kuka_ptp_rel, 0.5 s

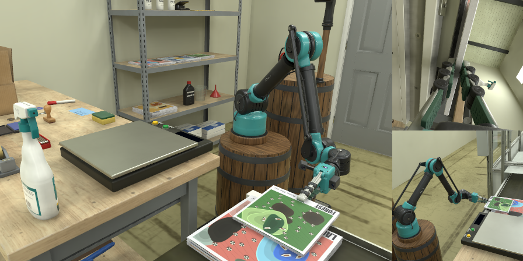R joints -66 48 157 -81 67 -4, 698 499 41, 99 0 -15, 15 0 99, 11. Camera 1494 831 558, -67 -65 -35, -70 71 1

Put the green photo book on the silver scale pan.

PTP_REL {A1 2.61, A2 -12.69, A3 -7.99, A4 0.25, A5 -2.56, A6 -0.54}
GRIP(0.0)
